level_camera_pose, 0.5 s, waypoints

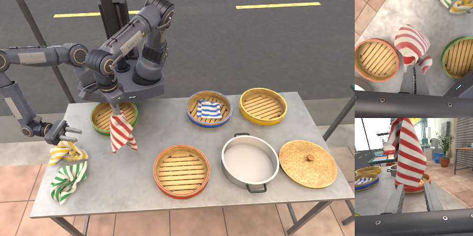R -468 835 626, 98 1 -22, -22 0 -98, 34. L -249 659 610, 0 100 0, -65 -1 76, 2. Base. Camera 1796, -2 76 65, 100 2 0
R383709406598501478478500402034 L438665402500600500435499576002 B500500500

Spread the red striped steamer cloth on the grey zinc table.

R386706407 L438665402500600500411500546000
